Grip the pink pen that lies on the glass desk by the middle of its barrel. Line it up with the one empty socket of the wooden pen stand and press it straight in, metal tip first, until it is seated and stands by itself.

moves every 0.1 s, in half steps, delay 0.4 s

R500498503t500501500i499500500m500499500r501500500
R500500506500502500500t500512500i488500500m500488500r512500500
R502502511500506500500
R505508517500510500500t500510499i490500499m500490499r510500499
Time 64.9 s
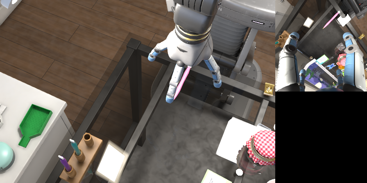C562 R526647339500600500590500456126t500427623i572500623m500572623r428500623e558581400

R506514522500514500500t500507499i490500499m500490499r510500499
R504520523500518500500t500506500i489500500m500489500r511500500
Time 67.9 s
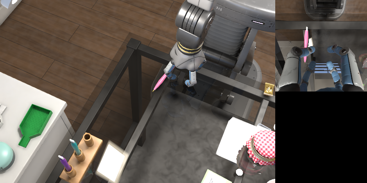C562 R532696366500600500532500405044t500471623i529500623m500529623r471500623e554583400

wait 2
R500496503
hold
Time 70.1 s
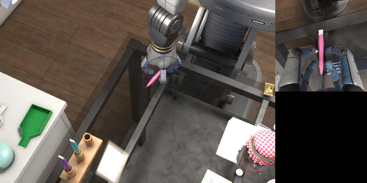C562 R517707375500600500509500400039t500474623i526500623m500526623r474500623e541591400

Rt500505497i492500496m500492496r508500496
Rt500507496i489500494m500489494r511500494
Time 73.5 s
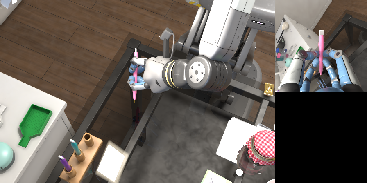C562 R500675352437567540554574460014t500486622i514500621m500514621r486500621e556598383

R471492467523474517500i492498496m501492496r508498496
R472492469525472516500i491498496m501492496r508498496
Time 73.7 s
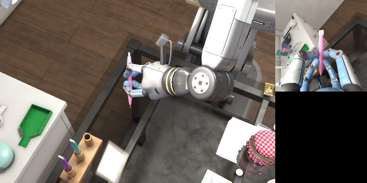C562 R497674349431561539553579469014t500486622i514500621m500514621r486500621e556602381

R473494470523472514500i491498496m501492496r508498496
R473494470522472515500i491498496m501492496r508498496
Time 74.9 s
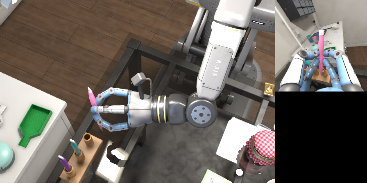C562 R478671327401515505516589543014t500486622i514500622m500514621r486500622e554619374

R481504493522476513500i491498496m501492496r508498496
R483504496519478512500i491498496m501492496r508498496
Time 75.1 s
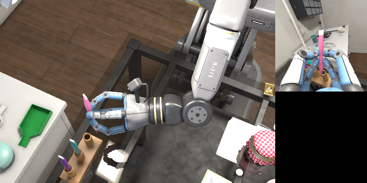C562 R476671324400509497506586551014t500486622i514500621m500514621r486500622e552620374

R489504499515482511500i491498496m501492496r508498496
R493502501509486508500i491498495m501492496r508498496
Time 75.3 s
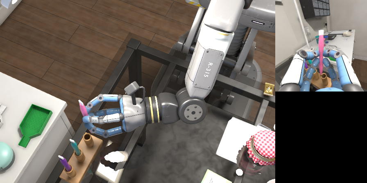C562 R473671323401504487496581559014t500486622i514500622m500514621r486500622e550621375

R496500501i491498495m501492496r508498496
R499498501501498501500i491498495m501492496r508498496
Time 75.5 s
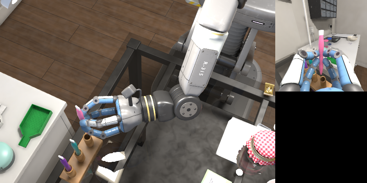C562 R472672321402501479487575564014t500486622i514500622m500514621r486500622e548622376

Ri491498496m501492496r508498496
Ri491498496m501492496r508498496
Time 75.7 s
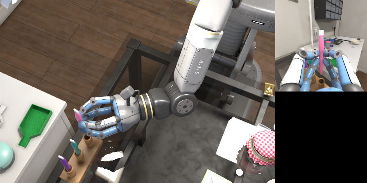C562 R471673321404498473480571567014t500486622i514500622m500514621r486500622e546622376

R500498503i491498496r508498496
R503506503500500497500i491498496r508497496
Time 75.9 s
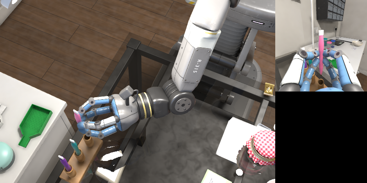C562 R470673321404498471478571567014t500486622i514500621m500514621r486500622e545622377

R505514503502500493500i491497496r508497496
R504520502i491497496r508497496
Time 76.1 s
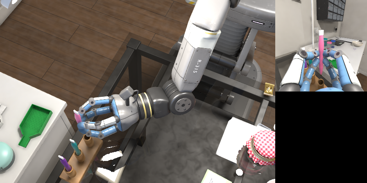C562 R470673321404497471478570568014t500486622i514500621m500514621r486500622e545622377

R501522501t500507497i491497496r508497496
R501526501i491497496r508497496
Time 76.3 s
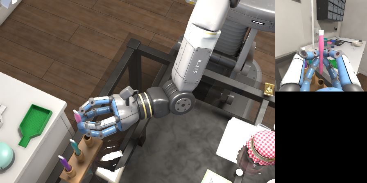C562 R470673321404498471478570568014t500486622i514500621m500514621r486500622e545622377

R501524501i491497496r508497496
R500526503i491497495r508497495
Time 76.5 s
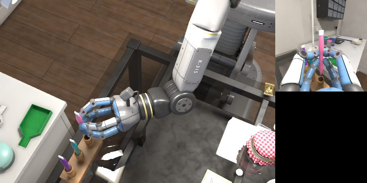C562 R471675321404500471480570568014t500486622i514500622m500514621r486500622e546622377

R500526503i491497495r508497496
R500524503i491497495r508497496
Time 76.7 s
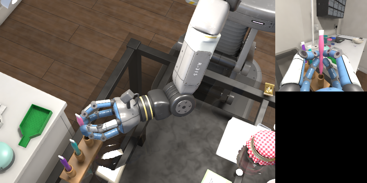C562 R471678321404501471480570568014t500487622i514500622m500514621r486500622e545624376

R500522503i491497495r508497496
R500520503i491497495m501493496r508497496
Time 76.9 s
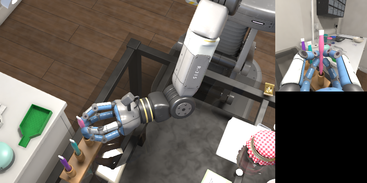C562 R471681321404501471480570568014t500487622i514500622m500514621r486500622e545627376

R501514501t500507496i491497496m501493497r508497496
R501510501i491497496m501493497r508497496
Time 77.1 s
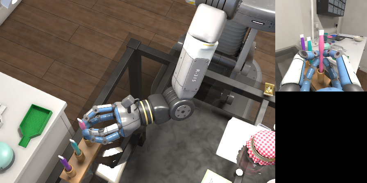C562 R471684321404501471480570568014t500487622i514500621m500514621r486500621e545630376

R501508501i491497496m501493497r508497496
R500504503i491497495m501492496r508497496
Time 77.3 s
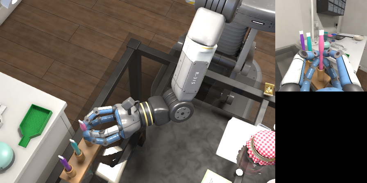C562 R471687321404500471480570568014t500487622i514500621m500514621r486500621e545632375

R500502503i491497495m501492496r507497496
Ri491497495m501492496r507497496
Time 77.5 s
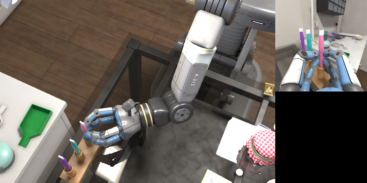C562 R471688321404500471480570568014t500487622i514500621m500514621r486500621e545634375

Ri491497496m501493497r507497497
Rt500505498i493498497m501494498r505498498
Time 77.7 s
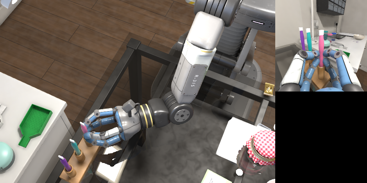C562 R471689321404500471480570568014t500487622i514500621m500514622r487500621e545635375

Rt500502499i498499499m500498499r502499499
Rt500499500i501500500m500501500r499500500
Rt500497500i503500500m500503500r497500500
Rt500495500i505500500m500505500r495500500
Rt500492500i507500500m500508500r492500500
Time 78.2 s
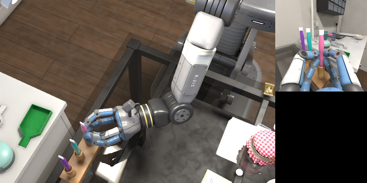C562 R471689321404500471479570568015t500486622i515500622m500514622r486500621e545635375

Rt500494501i506500501m500507501r492500501
Rt500496501r495500502
R503496503t500493501i507500501m500508501r492500502
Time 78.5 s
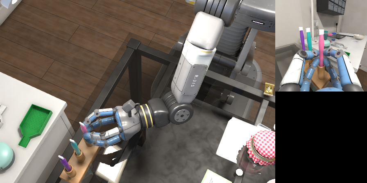C562 R471689321404500471480570568018t500485622i516500622m500516622r485500621e545635375

R510496505t500493501i507500501r493500501
R519496507t500495500
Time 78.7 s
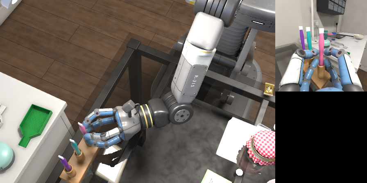C562 R471690321404501471480570568025t500481622i520500622m500519622r482500621e545636375

R535492512
R551486518
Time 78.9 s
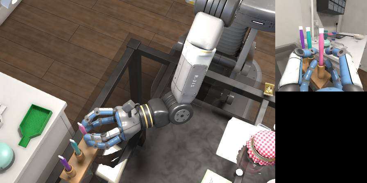C562 R471690321404501471480570568032t500478623i523500622m500523622r477500622e545635375

R564474521
R570464521
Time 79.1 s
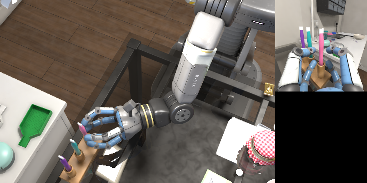C562 R472689321404501471480570568042t500473623i527500623m500527623r473500623e545635375

R564456521
R551450518
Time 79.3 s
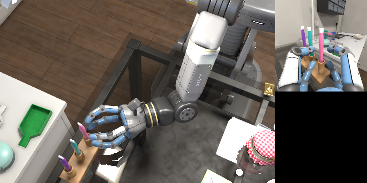C562 R476689322404501471480570568045t500471623i529500623m500529623r471500623e547633374

R533458513
R521470508
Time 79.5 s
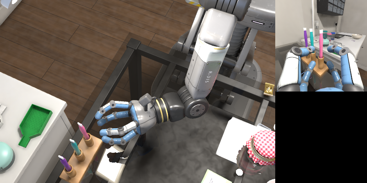C562 R480688324404501471480570568045t500471623i529500623m500529623r470500623e550627373

R510484505
hold
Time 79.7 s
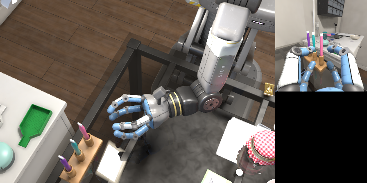C562 R488684326404501471479570568046t500471623i529500623m500530623r470500623e554621373

hold
hold
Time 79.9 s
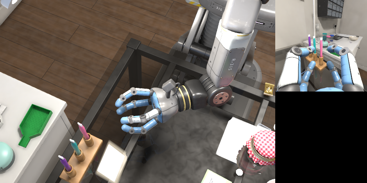C562 R494678328404501471480570568046t500471623i529500623m500530623r470500623e557616374

hold
hold
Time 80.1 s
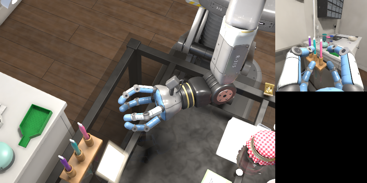C562 R495676328404501471480570568046t500471623i529500623m500530623r470500623e558614374

hold
hold
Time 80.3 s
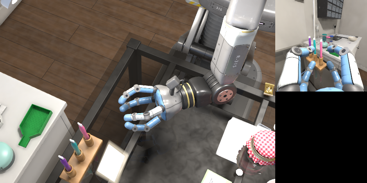C562 R495676328404501471480570568046t500471623i529500623m500530623r470500623e558614374

hold
hold
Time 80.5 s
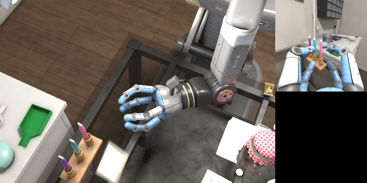C562 R495676328404501471480570568046t500471623i529500623m500530623r470500623e558614374

hold
hold
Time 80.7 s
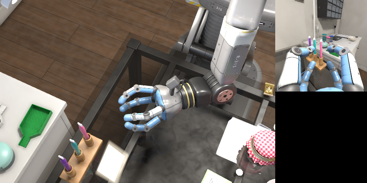C562 R495676328404501471480570568046t500471623i529500623m500530623r470500623e558614374

hold
hold
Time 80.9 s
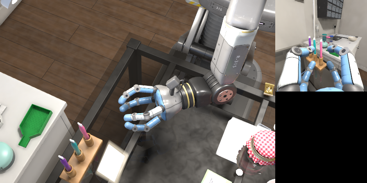C562 R495676328404501471480570568046t500471623i529500623m500530623r470500623e558614374

done
